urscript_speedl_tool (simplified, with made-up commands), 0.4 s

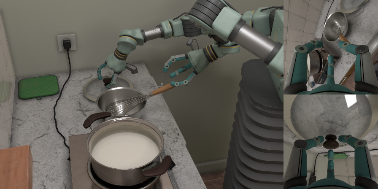R -161 888 1432, -43 90 10, -63 -22 -74, 46, tips 0 -29 146, 28 16 146, -28 16 147. L 107 711 1179, -83 55 0, 27 41 87, 48, tips 0 32 147, 27 -16 147, -28 -16 146. Camera 937, 0 56 83, 100 0 0

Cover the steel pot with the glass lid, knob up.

right: speedl(in_tool([0.000, 0.002, 0.001, 0.00, 0.00, 0.00]), a=5)
right: rq_move(195)
right: set_thumb([0.000, 0.011, 0.000])
right: set_index([-0.012, -0.005, 0.000])
right: set_middle([0.011, -0.006, 0.000])
left: speedl(in_tool([-0.075, -0.226, -0.011, -0.22, -0.37, 0.00]), a=5)
left: rq_move(167)
left: set_thumb([0.000, 0.002, 0.001])
left: set_index([0.000, 0.000, 0.000])
left: set_middle([0.000, 0.000, 0.000])
